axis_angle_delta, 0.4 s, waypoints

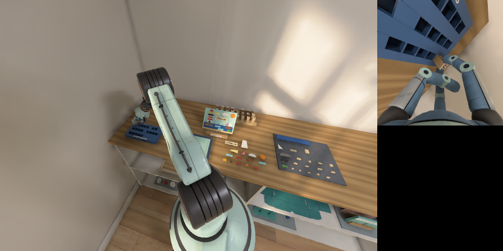R 531 -425 55, 55 12 -83, 82 11 56, 26, tips 0 29 102, 16 7 150, -16 8 150. Base. Head -73 46. Camera -8 133 728, 20 -67 -72, -96 -28 0

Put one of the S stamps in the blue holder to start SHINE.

position: 0.0 0.0 -0.3; rotation: -0.82 -0.29 -0.49 0.1; gripper: 1.1; thumb: 0.0 0.0 -0.1; index: -0.4 0.0 -0.1; middle: 0.4 -0.1 -0.1
base: 0.0 0.0 0.0
head: 0.1 0.0
